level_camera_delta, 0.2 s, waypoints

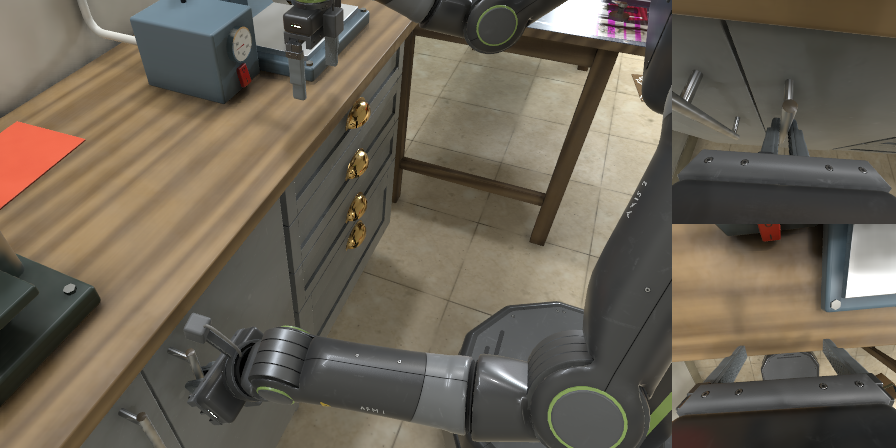R -40 443 801, 0 100 0, 42 0 91, 110. L -196 654 357, -64 71 30, 42 0 91, 12. Camera 1344, -1 71 71, 100 2 0

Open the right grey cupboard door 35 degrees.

R500500501500500500500 L515500495500500501489
